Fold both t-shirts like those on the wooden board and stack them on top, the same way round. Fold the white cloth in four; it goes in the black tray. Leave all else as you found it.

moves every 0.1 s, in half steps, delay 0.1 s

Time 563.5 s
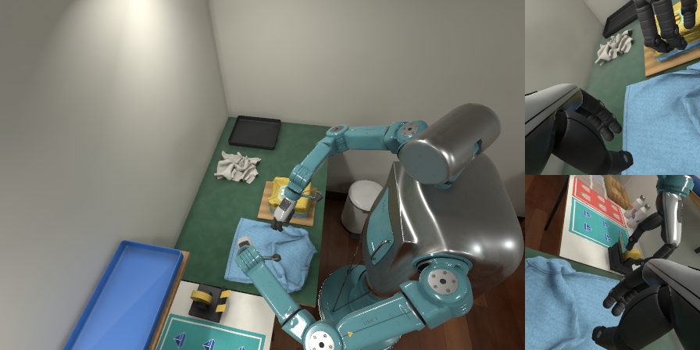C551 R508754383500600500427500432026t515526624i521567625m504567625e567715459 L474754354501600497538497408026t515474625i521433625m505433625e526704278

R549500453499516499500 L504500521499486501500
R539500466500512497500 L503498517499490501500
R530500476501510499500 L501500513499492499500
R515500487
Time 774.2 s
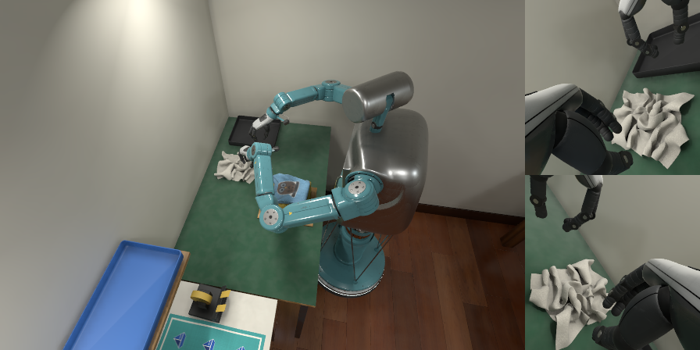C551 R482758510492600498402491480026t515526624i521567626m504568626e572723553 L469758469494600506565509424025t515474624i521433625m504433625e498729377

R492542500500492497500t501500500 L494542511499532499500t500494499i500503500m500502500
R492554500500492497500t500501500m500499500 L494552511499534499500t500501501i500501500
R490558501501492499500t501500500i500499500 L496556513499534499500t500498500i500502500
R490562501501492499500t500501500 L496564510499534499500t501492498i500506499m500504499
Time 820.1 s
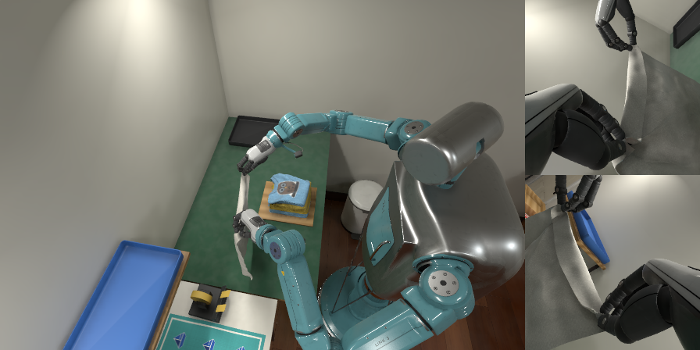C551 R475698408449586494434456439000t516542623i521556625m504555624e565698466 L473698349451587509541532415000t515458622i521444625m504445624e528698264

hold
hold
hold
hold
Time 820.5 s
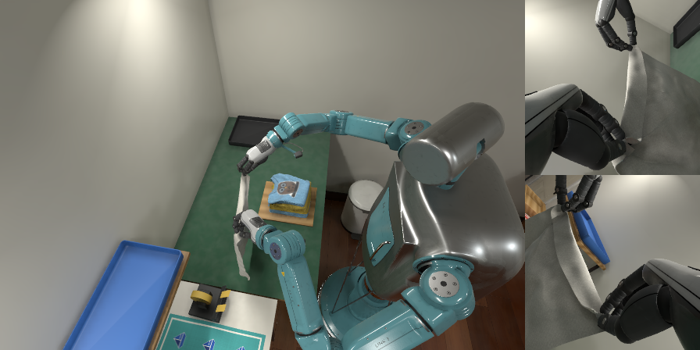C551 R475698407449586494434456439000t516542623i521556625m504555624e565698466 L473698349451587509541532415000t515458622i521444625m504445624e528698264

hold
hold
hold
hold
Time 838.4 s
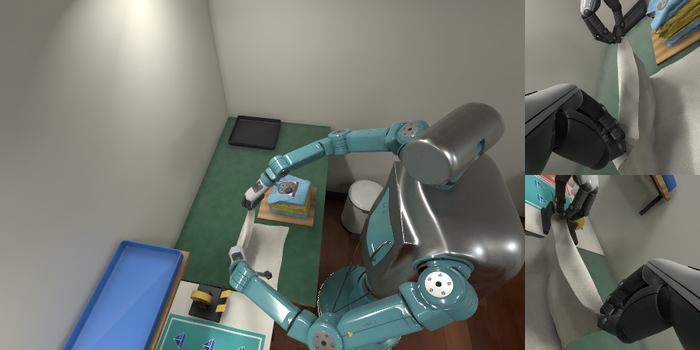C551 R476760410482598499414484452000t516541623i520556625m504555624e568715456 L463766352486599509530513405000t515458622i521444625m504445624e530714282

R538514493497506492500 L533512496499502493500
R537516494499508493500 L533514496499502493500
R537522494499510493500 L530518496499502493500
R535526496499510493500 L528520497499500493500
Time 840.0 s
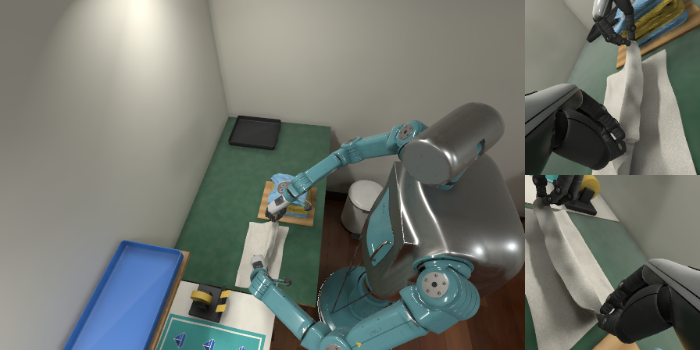C551 R500780406497600498403496476000t515541623i520556625m504555624e584728456 L483782349501600506530505405000t515458622i521445625m504446624e539722275

R500500500
hold
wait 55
R506502500 L504500499
R511506497 L511502497
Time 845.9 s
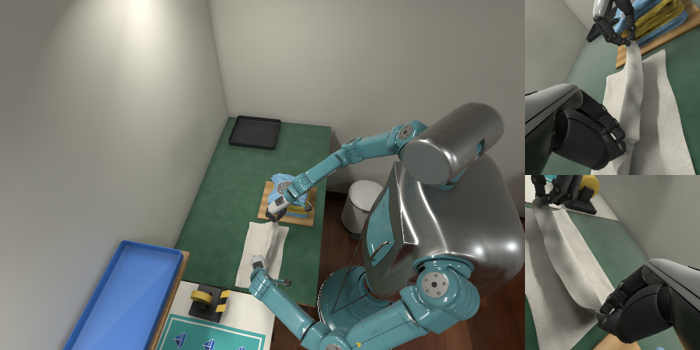C551 R500780406497600498403496476000t516542623i520556625m504555624e584728455 L483782349502600506530505405000t515458622i521445625m504446624e539722275

R518510493500502500500 L516506496500502500500
R523512491500504500500 L520510494500504500500
R523514494500504500500 L520512494
R520516494500504500500e513504501 L518514496500502500500
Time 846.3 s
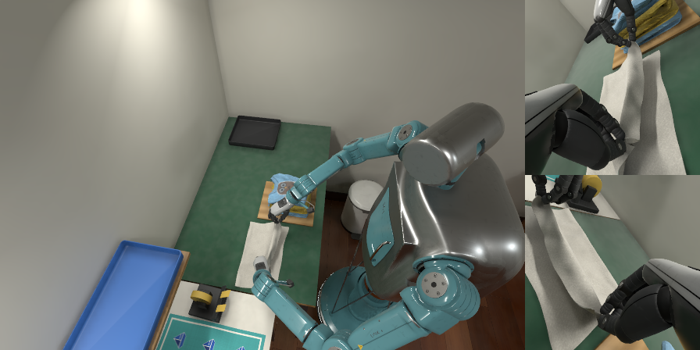C551 R503782405497600498403496478000t516542623i520556625m504555624e587729455 L486783348502600506529505404000t515458622i521445625m504446624e540723273

R517518494 L516516496500502500500
R517520494 L516516496500504500500
R516522496 L514518494
R514522497 L513520496500502500500
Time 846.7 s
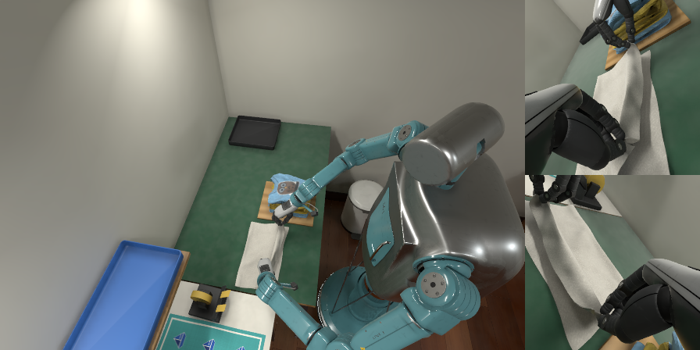C551 R507786404496600498402496480000t516542623i520556625m504555624e590730455 L490786347502600506527505404000t515458622i521445625m504446624e542724272

R507524499 L508524497500502500500
R501526499 L503522500500504500500e497502506
R497524500 L497520500e496500510
R494520503 L493518501e497502511
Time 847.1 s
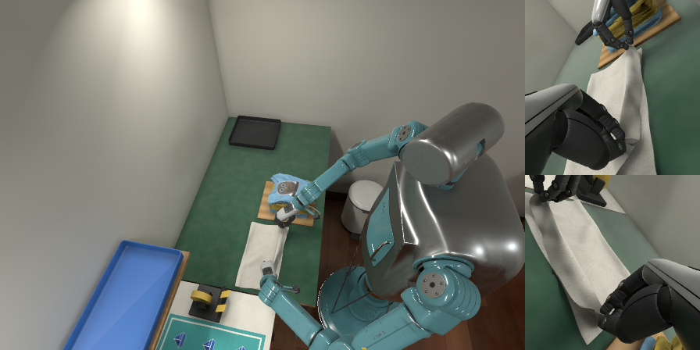C551 R509791403496600498402496480000t516542623i520556625m504555624e591732454 L492791347502600506525505403000t515458622i521445625m504446624e543725272

R493516501 L496516501500502500500
R493512501 L496512501
hold
hold
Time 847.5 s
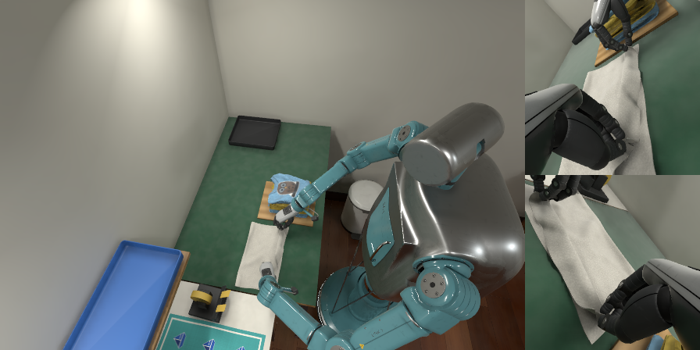C551 R507794404497600498402496480000t516542623i520556625m504555624e591733453 L491794347502600506524505403000t515458622i521445625m504446624e543726274

hold
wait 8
R501500499500502500500 L501500499
L506498497
R503498497 L507496496
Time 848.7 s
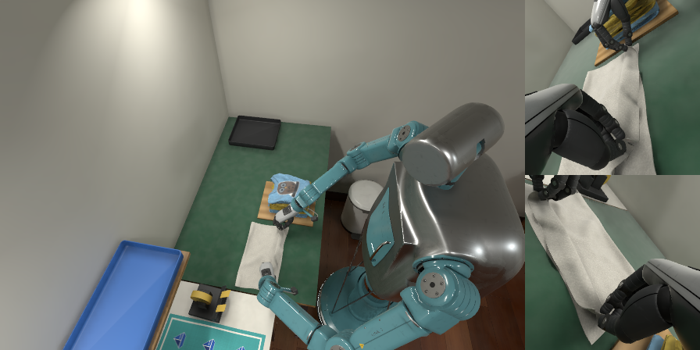C551 R508794404497600498402496480000t516542623i520556625m504555624e591733452 L491794347502600506524505403000t515458622i521445625m504446624e543726274

R504496499 L507498496503500500500
L506498497
hold
hold
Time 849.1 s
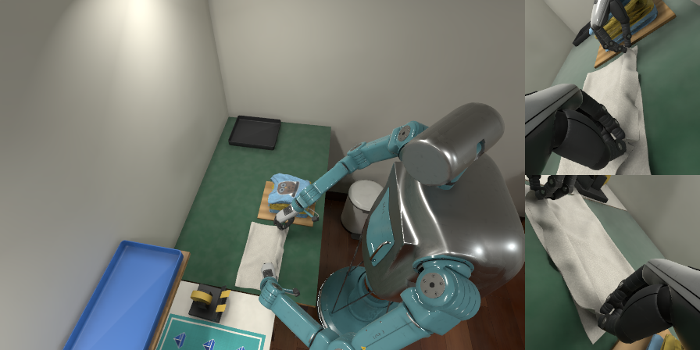C551 R508794403496600498402496480000t516542623i520556625m504555624e591733452 L492794346502600507523506403000t515458622i521445625m504446624e544726273

hold
R500500500501500499500t501510496i500492497 L499500499497500500500t501492497i500507497
Rt500503499i500496499m501500501 L499500499496500499500t501493498i500506498m500502499
R500498500500500497500t500496501i500501500m500503501 L500498500496500499500t501496499i500504499m501500500
R503498500501500496500t499492501i500504500m500504501 L501498499t500504501i499498500m500496501
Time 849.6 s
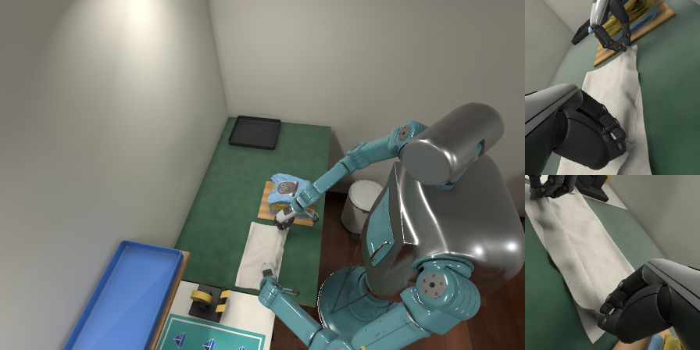C551 R508794403497600498402497480000t516541623i521556625m504556625e591733452 L492794346502600505524504403000t515458622i522445624m504446624e543725273

R503498500501500496500t499491501i501506500m500505500 L500498497497500500500t500509502i500495501m500494501
R501498499500500497500t500494501i501504501m500503501 L500500497496500499500i500495501
R501498501500500497500t500495500i500504500m500504500 L500498497496500499500t500509502i500494501m500494501
R501498501500500497500i500503500 L501498499496500499500t500504500i500497500m500497500
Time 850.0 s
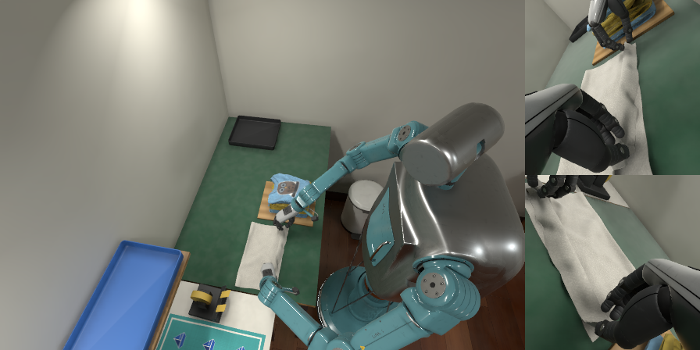C551 R509793403500600499402499480013t515533624i521561625m504561625e590733452 L492793345503600503524502403010t515466624i521440625m504440625e543725273

R503500500501500496500t500496500i500504500m500504500 Lt500505500i500495500m500495500
L499498499497500500500t500501500i500498500m500499500
R501498499500500497500t500496500i500504500m500504500 L499498499496500499500t500505500i500495500m500495500
R501498501500500497500 L500498497m500497500
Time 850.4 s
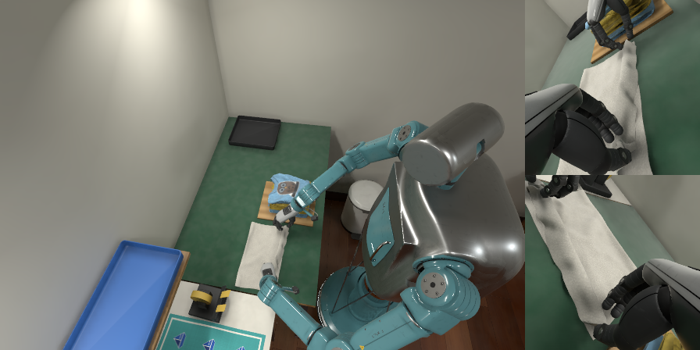C551 R509793404502600499402502480021t515529624i521565625m504565625e590732452 L492793345503600500524499403019t515470624i521436625m504436625e542725273

hold
hold
hold
hold
R501488499 L501490501500500503500
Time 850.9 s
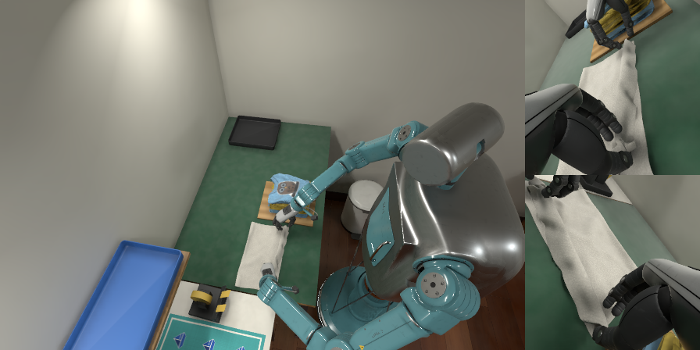C551 R509793404503600499402503480026t515527624i521567625m504567625e589732453 L492793344504600499524498403026t515474624i521433625m504433625e542724273

R503474497500500503500 L501478501
R503460497501500504500 L501464501500500506500
R503456497501502504500 L500456503501498507500
R500454497500504506500 L497452506503496506500
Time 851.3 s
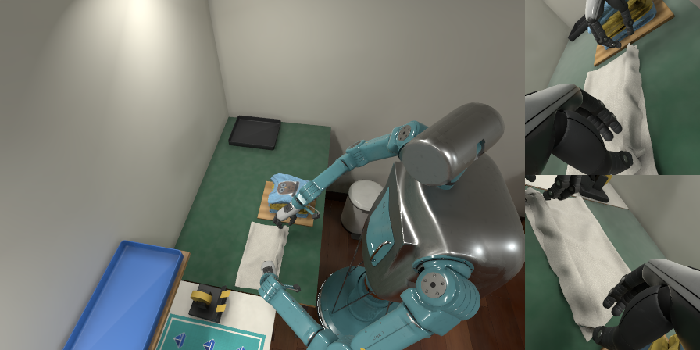C551 R510787403501600500402501480026t515526624i521567625m504567625e590732454 L492787345501600499524499403026t515474624i521433625m504433625e542723271

R497456494500506506500 L492454509504494501500
R496460493500506503500 L487456513503494500500
R496466490500506503500 L486462514503494500500
R494474492500506503500 L486470511503496500500
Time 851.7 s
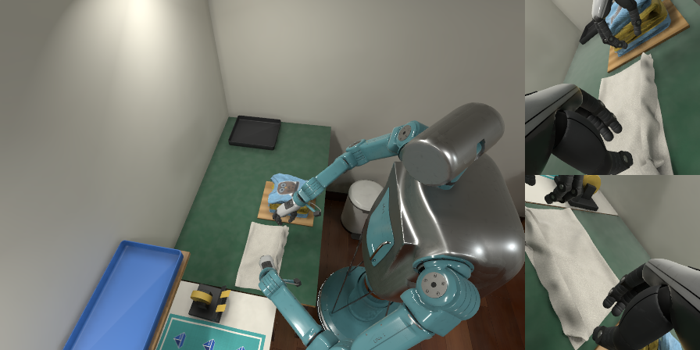C551 R509778402498600500401498485026t515526624i521567625m504567625e590731455 L490778347499600502528502404026t515474624i521433625m504433625e541721268

R494482494 L489478509503496500500
R497490497 L494488506
hold
hold
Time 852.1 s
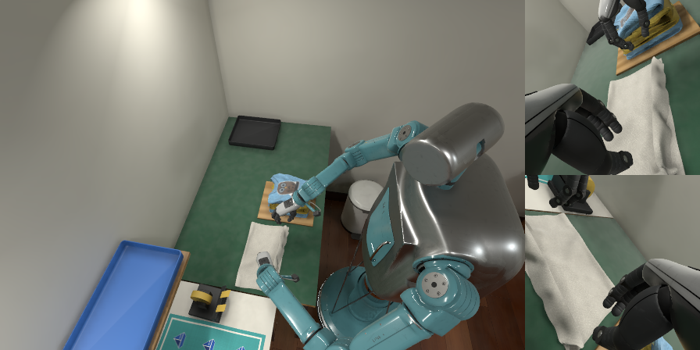C551 R508775401497600500401497487026t515526624i521567625m504567625e589731454 L489774349499600503530503405026t515474624i521433625m504433625e540720269

hold
L500506497504500501500t500499500i500501500
L501514493506498503500t500498500i500502500m500502500
L501522487510496504500t501496500m500501500
L501528487513494504500t500498500i500502500m500502500
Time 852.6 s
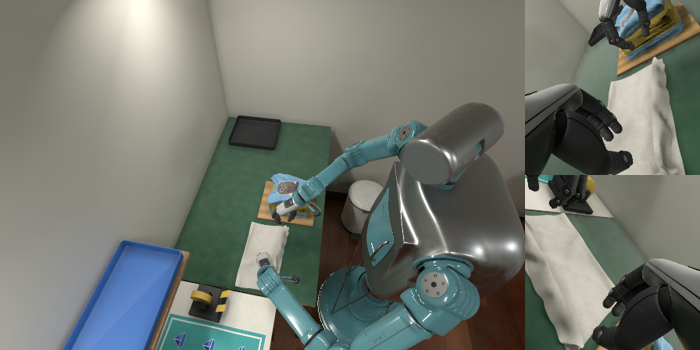C551 R508775401497600500401497487026t515526624i521567625m504567625e589731454 L489775348498600505531506405025t515473624i521433625m504433625e541721268

L501532487516494504500t500498500m500501500
L503532489516496504500t500494498i500505499m500502499
L503534489514496506500t500499500i500501500m500500501
L504536490511494506500t500495499i500503499m500502500
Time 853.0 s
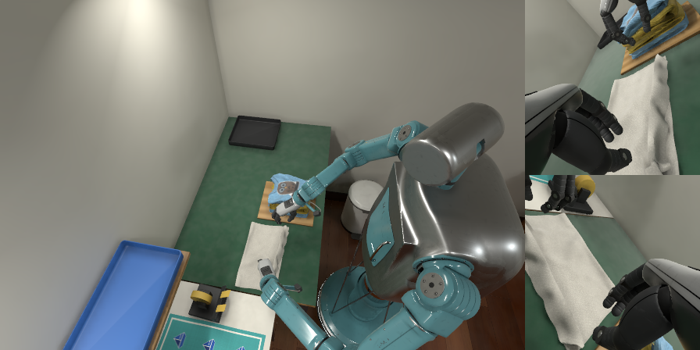C551 R508775401497600500401497487026t515526624i521567625m504567625e589731454 L489781346494599515534516407019t515470624i521436625m504435625e546724265

L504540490509496503500t501492498i500505498m500503499
L506540491t500501500i500499500m500501499
L504538496t500498500i500502500m500502500
L504534499t499505502i500497502m500500501
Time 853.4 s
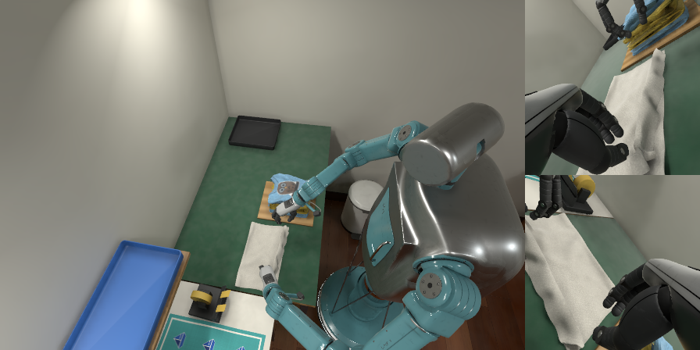C551 R508775401497600500401497487026t515526624i521567625m504567625e589731454 L490789344492597521535523409009t516463623i521440624m504438624e550727265

L501526499t500500501i500499500
L500518500t500503501i500498501
L500510500
hold
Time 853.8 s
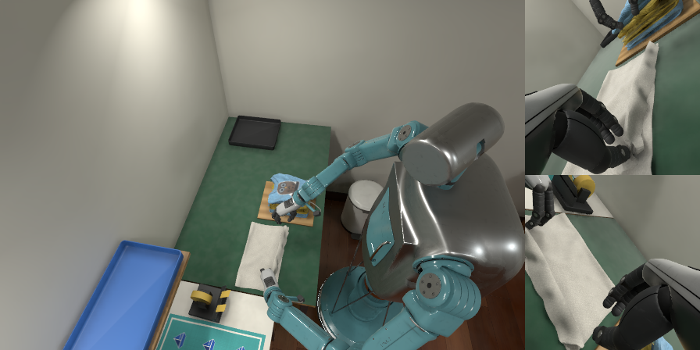C551 R508775401497600500401497487026t515526624i521567625m504567625e589731454 L490795344492597521535523409013t515466624i521438625m504438625e551729267

Lt500503500
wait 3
Lt500502501
L500502500
Lt500502501
hold
hold
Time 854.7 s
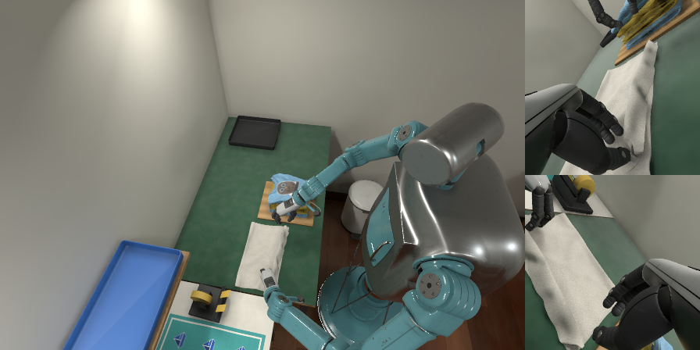C551 R508775401497600500401497487026t515526624i521567625m504567625e589731454 L490795344492597521535523409016t515469624i521437626m504438625e551729268

hold
hold
hold
L500502500t501501500
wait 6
L501500499
L504500496
L506502494
L506502494
L507502493
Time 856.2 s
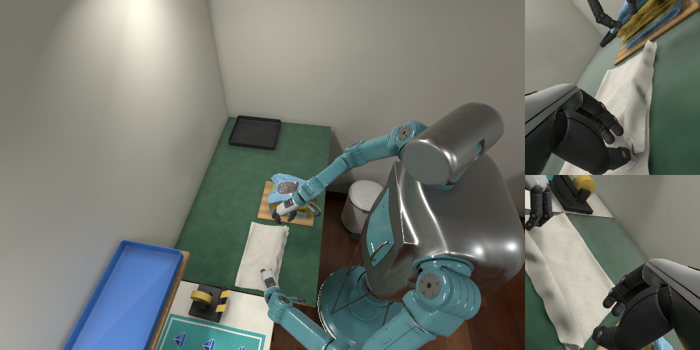C551 R508775401497600500401497487026t515526624i521567625m504567625e589731454 L491795343492597521535523409016t515468624i521437626m504438625e551729267

L507502493t501502501
L506502494
L506502494
L506502491t500502500
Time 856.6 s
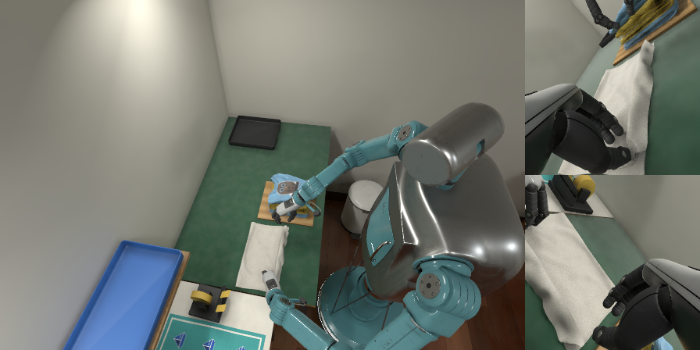C551 R508775401497600500401497487026t515526624i521567625m504567625e589731454 L492796342492597521535523409016t515469625i521437626m504438625e552729266

L506502491
L507504493t500503500
L506502494
L506502494t500504501
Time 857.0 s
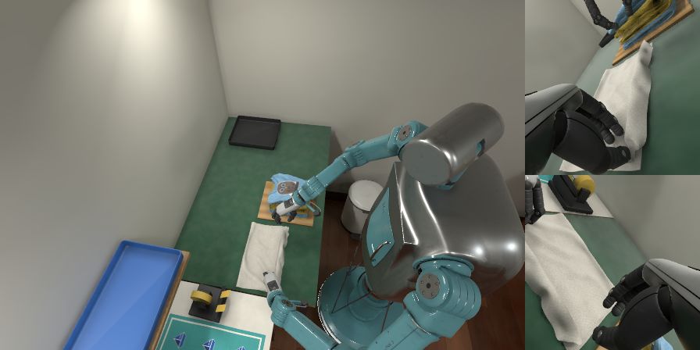C551 R508775401497600500401497487026t515526624i521567625m504567625e589731454 L493796340492597521536523409015t515467624i521437626m504438625e553729264

hold
hold
Lt500505501
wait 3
L500492500t500506501
L500480500t500507501i500499500m500499500
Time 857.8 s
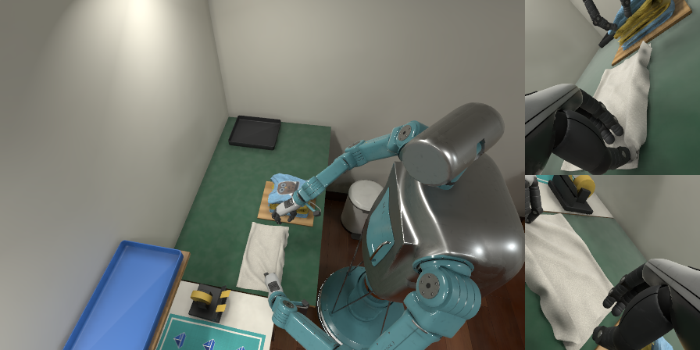C551 R508775401497600500401497487026t515526624i521567625m504567625e589731454 L494796340492597521535523409016t515468624i521437626m504438625e554729263

L499466501497502500500
L497460503496506499500t500501500m500498500
L493460507493508499500t500497500i500499500
L489462514489512497500t500498500i500498500m500498500
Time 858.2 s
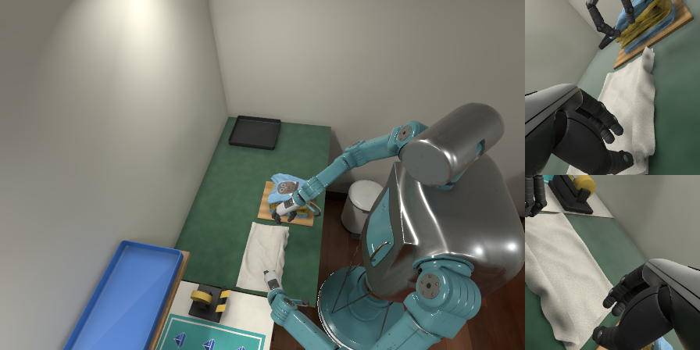C551 R508775401497600500401497487026t515526624i521567625m504567625e589731454 L494790340492598520534521408023t515474625i521436626m504437625e553727261

L485464524487514496500
L480466531489512497500
L476472533490512496500m500499500
L476476533490510496500i500499500
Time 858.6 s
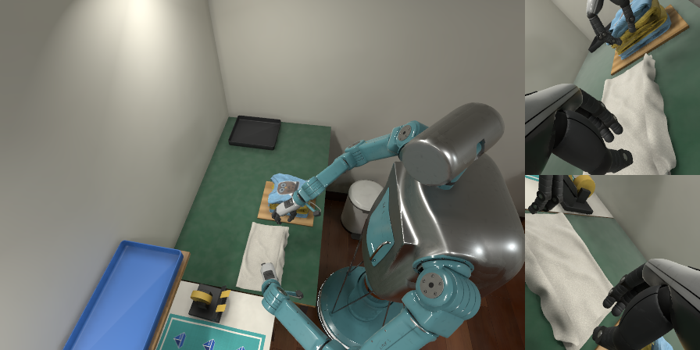C551 R508775401497600500401497487026t515526624i521567625m504567625e589731454 L491783344496599512526513404022t515472625i521435626m504435625e546723265

L480480528491508497500
L485488521494506500500
L492494511
hold
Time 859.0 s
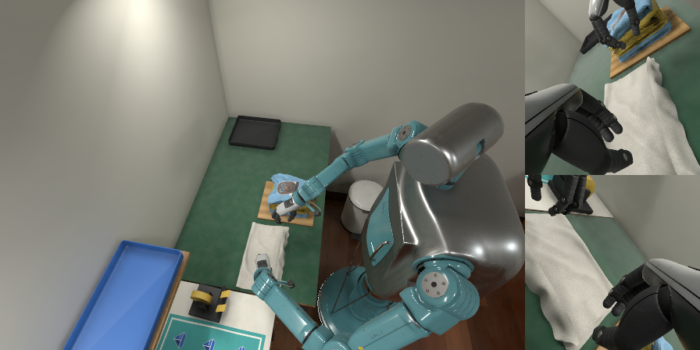C551 R508775401497600500401497487026t515526624i521567625m504567625e589731454 L487779349498600506520507402023t515472625i521434626m504434625e539721272

hold
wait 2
R500498500e494504506 Le496504496
Re493510507 L500498500e493510493
Re492518509 Le493516490
